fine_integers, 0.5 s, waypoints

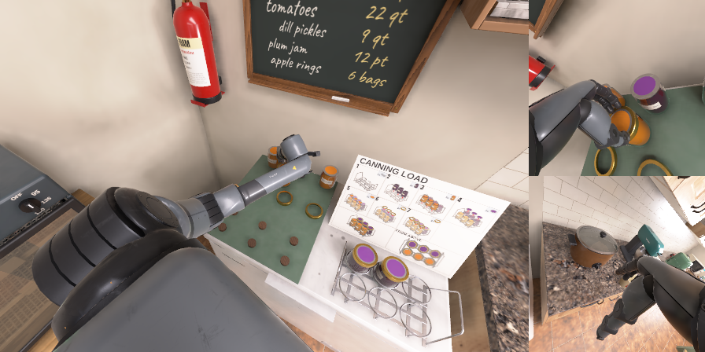R 429 -501 442, 2 -1 -100, 82 -57 2, 96, tips 17 -13 122, 29 106 123, 6 107 125, -18 107 121. L 636 370 122, 0 2 -100, -68 -74 -1, 48, tips 17 -14 123, 26 -78 124, 6 -79 124, -13 -40 67. Base. Camera 110 49 741, 51 43 -75, 65 -76 0
42909,-50067,44243,27696,14399,161,9600,1685,-1270,12194,2906,10596,12349,560,10700,12461,-1797,10679,12108,63591,37048,12154,-29148,11375,157,4778,1683,-1438,12343,2642,-7836,12448,560,-7896,12418,-1311,-4030,6662,0,0,0

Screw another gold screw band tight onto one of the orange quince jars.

42389,-50288,44155,27691,14394,225,9600,1682,-1267,12195,2905,10593,12350,560,10697,12462,-1797,10676,12109,63498,37058,9944,-28641,12706,262,4908,1700,-1406,12334,2641,-7976,12451,560,-7912,12494,-1313,-4030,6673,0,3,1
